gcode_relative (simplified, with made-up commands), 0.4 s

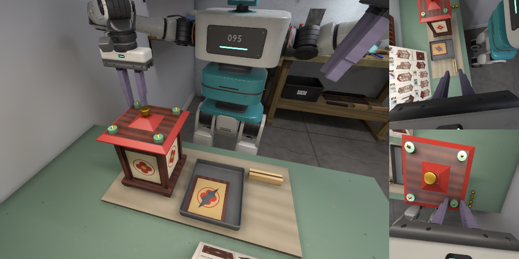R 435 -232 258, 0 0 -100, 11 -99 0, 36. L 374 258 409, 3 -31 -95, -99 -11 0, 28. Base. Camera 840 122 552, -73 -28 -62, -37 93 1

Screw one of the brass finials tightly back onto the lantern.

T1 G91 G1 X0.3 Y-0.5 Z9.3
